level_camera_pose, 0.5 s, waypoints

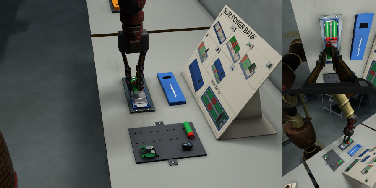R -21 628 1028, 2 100 -8, 99 -1 16, 17. Camera 683, 0 55 84, 100 0 0
R495657507502600492599499516017

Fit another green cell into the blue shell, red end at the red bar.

R495660507503600492599499516009
